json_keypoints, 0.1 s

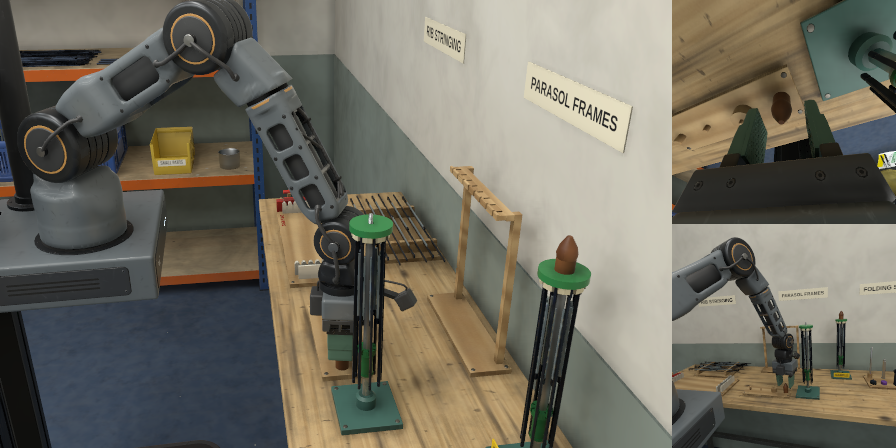R 463 -213 57, 0 -1 -100, -25 -97 1, 44. Camera 296 -1070 654, 17 90 -41, 98 -18 0
{"arm": {"points": [463.5, -211.7, 177.1, 471.3, -181.7, 56.9, 455.4, -243.4, 57.3]}}

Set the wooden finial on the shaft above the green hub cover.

{"arm": {"points": [464.2, -211.0, 170.1, 472.0, -180.9, 49.8, 456.1, -242.6, 50.3]}}
